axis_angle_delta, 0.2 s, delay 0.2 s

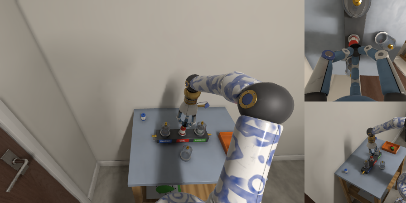R 541 -47 147, -1 0 -100, -90 44 1, 10, tips 0 -12 145, 13 8 146, -11 6 145. Base. Camera 25 148 749, 76 -2 -66, -3 -100 0

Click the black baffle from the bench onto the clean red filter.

position: 0.4 0.4 -1.4; rotation: 0.06 -0.24 0.97 2.1; gripper: 3.1; thumb: 0.0 2.7 -1.9; index: -3.6 -2.1 -3.3; middle: 3.5 -2.0 -3.3
base: 0.0 0.0 0.0
